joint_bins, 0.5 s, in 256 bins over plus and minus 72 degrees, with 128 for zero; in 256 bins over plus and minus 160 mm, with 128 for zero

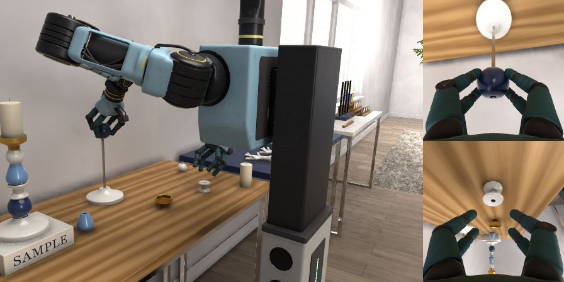R joints 90 90 -126 126 -73 36 24, 331 -224 89, 11 61 -79, -98 18 0, 53, tips 19 -35 131, 19 35 131, -19 35 131, -19 -35 131. L joints 109 27 -112 104 70 -60 -15, 556 47 244, 54 -10 -84, 17 98 0, 36, tips 19 25 131, 19 -27 131, -19 -26 131, -19 26 131. Torso joints 749. Base. Camera -385 826 485, 54 -81 -23, -83 -56 3

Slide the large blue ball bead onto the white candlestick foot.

123 119 125 123 129 118 127 122 128 128 128 128 128 128 128 128 128 128 128 128 120 125 121 126 117 135 136 48 128 128 128 128 128 128 128 128 128 128 128 128 127 128 128 128
